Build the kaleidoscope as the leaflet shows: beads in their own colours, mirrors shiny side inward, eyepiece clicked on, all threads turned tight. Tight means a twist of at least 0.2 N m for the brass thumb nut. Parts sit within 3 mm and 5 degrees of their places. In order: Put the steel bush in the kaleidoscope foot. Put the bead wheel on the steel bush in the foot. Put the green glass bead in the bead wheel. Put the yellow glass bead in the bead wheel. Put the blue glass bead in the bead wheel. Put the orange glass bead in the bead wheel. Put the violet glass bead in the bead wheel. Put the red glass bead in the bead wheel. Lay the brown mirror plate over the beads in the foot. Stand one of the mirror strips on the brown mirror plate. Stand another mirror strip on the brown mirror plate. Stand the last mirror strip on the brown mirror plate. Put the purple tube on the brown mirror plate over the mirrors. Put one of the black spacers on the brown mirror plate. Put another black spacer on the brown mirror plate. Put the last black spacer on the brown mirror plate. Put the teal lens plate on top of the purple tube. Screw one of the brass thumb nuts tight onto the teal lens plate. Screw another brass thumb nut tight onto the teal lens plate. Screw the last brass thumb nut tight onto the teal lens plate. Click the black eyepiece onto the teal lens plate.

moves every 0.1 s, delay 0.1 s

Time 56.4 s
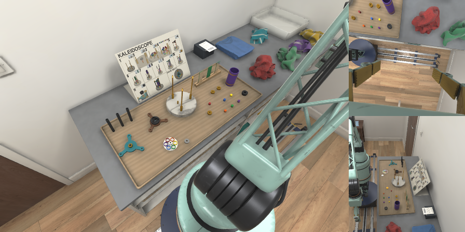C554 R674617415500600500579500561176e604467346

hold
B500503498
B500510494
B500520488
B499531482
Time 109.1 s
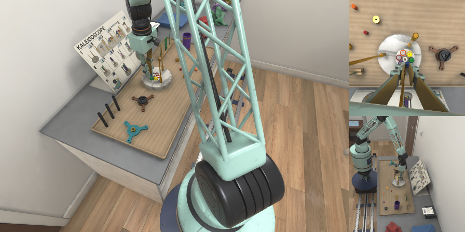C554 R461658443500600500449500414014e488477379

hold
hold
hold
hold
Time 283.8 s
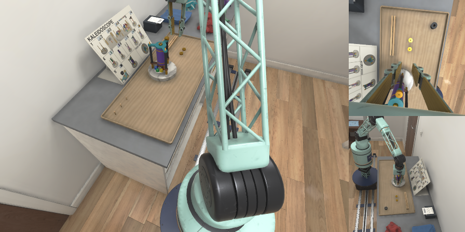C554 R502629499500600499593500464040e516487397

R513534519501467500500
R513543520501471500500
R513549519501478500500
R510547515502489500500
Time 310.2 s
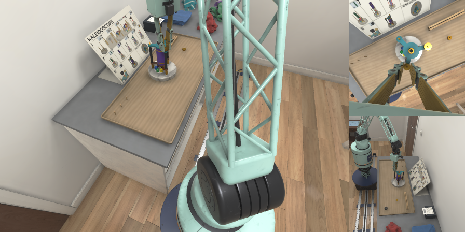C554 R486622451500600501587499550024e509460364

R500500500500540500500
R500500500500540500500
R500500500500539500500
R500500500500539500500
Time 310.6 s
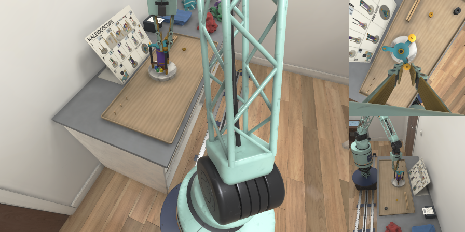C554 R486622451501600500600499491024e509460364

R500500500500540500500
R500500500500541500500
R500500500500541500500
R500500500500541500500
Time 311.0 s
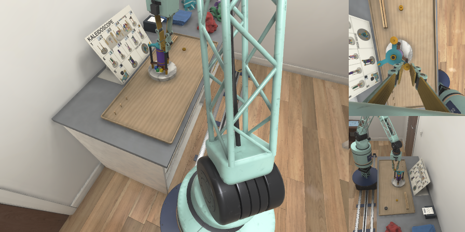C554 R486622451501600500576499435024e509460364

R500500500500540500500
R500500500501540500500
R500500500501541500500
R500500500500541500500
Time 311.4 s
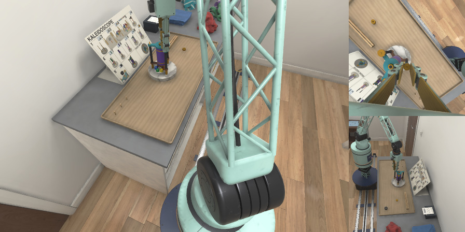C554 R486622451501600500524500403024e509461364

R500500500500541501500
R500500500500541501500
R501500500500540500500
R500500500500541500500
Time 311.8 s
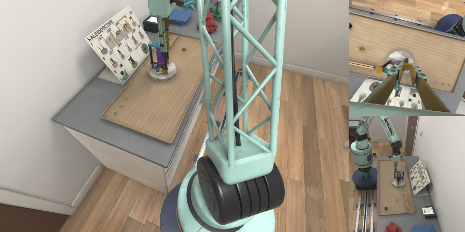C554 R486622451500600500462500407024e509461364

R500500500500541500500
R500500500500541500500
R500500500500535500510
R500500500500520500509
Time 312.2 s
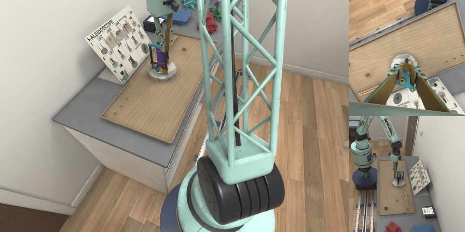C554 R486622451500600500416500446024e509461364

hold
hold
R500500500500494500500
R500500500500479500500
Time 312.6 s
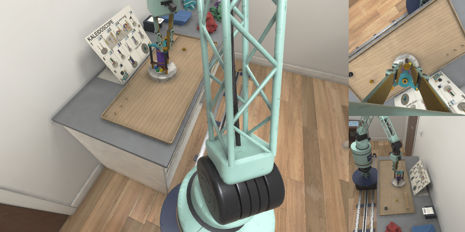C554 R486622451500600500411500455034e509461364

R500500500500465500500
R500500500500460500500
R500500500500459500500
R500500500500459500500
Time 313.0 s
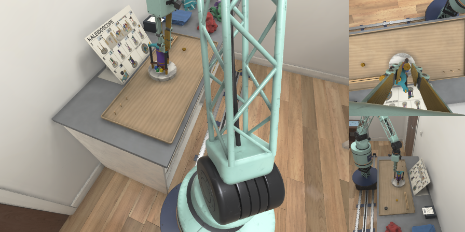C554 R486622451500600500445500417034e509461364

R500500500500459500500
R500500499500459500500
R500500499500460500500
R500500500500460500500
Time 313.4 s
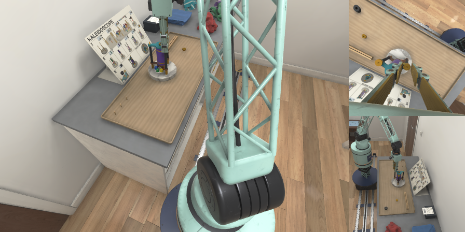C554 R486622451500600500504500400034e509461364

R500500500500459500500
R500500500500459500500
R500500500500459500500
R500500500500460499500
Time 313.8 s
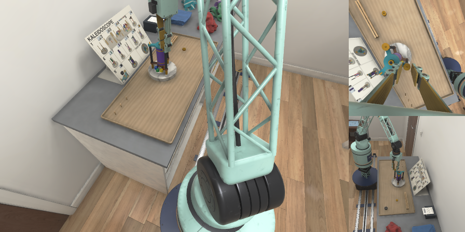C554 R486622451500600500562500421034e509460364

R500500500500460499500
R500500500500459500500
R501500500500459500500
R501500500500460500500
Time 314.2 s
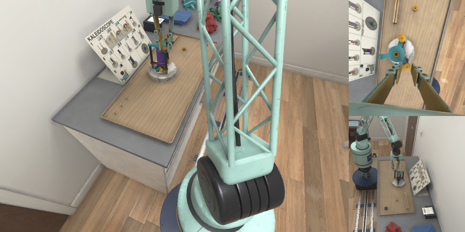C554 R486622451501600500596500472034e509460364

R500500500500460500500
R500500500500461500500
R500500500500461500500
R501500500500461500500
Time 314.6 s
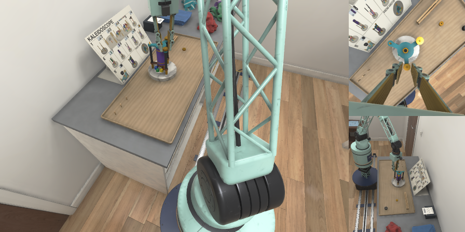C554 R486622451500600501595500532034e509460364

R501500500500461500500
R500500500500461500500
R500500500500461500500
R500500500500461500500
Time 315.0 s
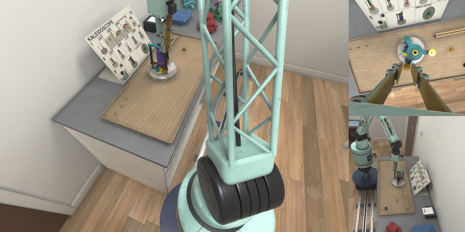C554 R487622451500600501560500580034e510460364

R500500500500461500500
R500500500500461500500
R500500500500460499500
R500500501501460499500
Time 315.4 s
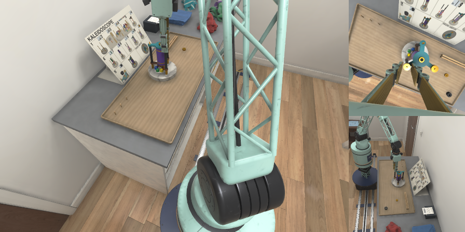C554 R487622451500600500504500600034e510460364

R500500501500461500500
R500500500500461500500
R500500500500460500500
R500500500500460500500
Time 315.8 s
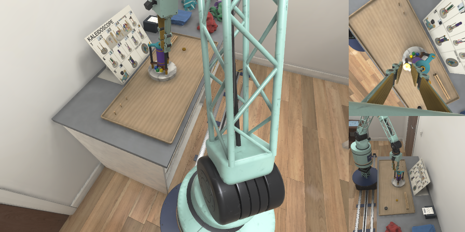C554 R486622451500600500446499584034e510460364

R500500500500460500500
R499500500500459500500
R500500500500468500500
R500500500500485500500
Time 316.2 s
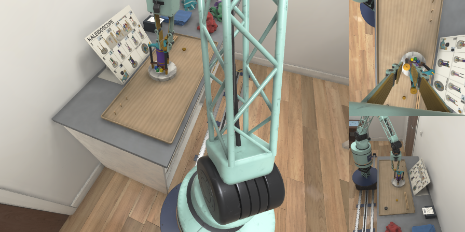C554 R486622451500600500407500538034e510460364

R500500500
hold
R500500500500501500484
R500500500
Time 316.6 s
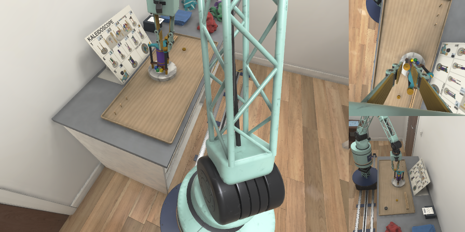C554 R486622451500600500405500532034e510460364

hold
hold
hold
hold
hold
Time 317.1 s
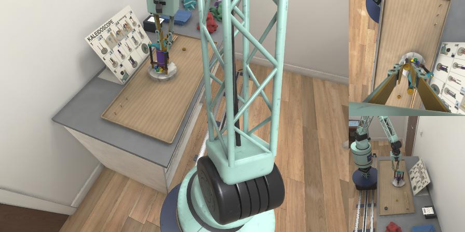C554 R486622451500600500405500532025e510460364

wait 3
R500500500500517500500
R500500500500535500500
R500500500500541500500
R500500500500540500500
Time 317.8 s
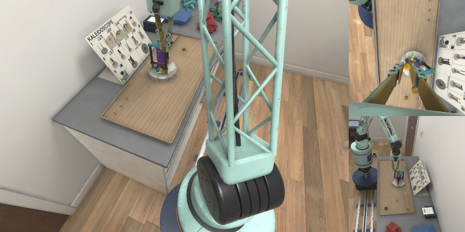C554 R486622451500600500417500555024e510460364

R500500500500540500500
R500500500500539500500
R500500500500539500500
R500500500500539500500
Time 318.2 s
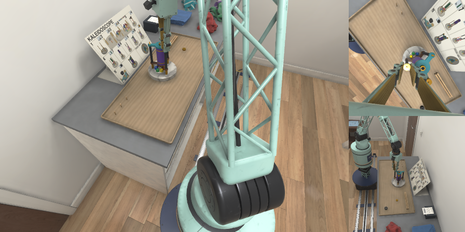C554 R487622451500600500463500593024e510460364

R500500500500539500500
R500500500500539500500
R500500500500539500500
R500500500501539500500
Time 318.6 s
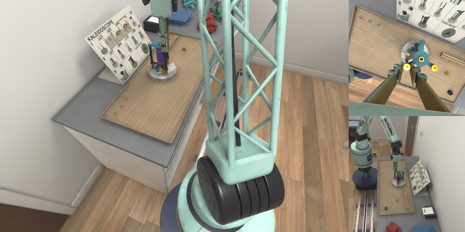C554 R487622451500600500522500597024e509460364

R500500500501539500500
R500500500500539500500
R500500500500540500500
R500500500500540500500
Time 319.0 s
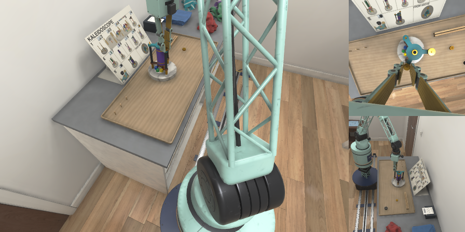C554 R486622451501600501573499568024e509460364

R500500500500540500500
R500500500500539500500
R500500500500540500500
R500500500500540500500
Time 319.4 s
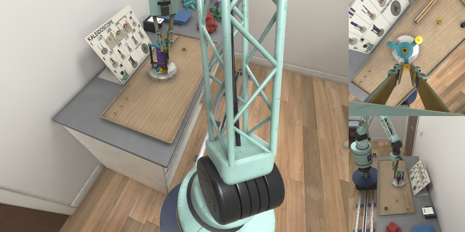C554 R486622451501600500599499513024e509460364

R500500500501541500500
R500500500501541500500
R500500500500541500500
R500500500500540501500
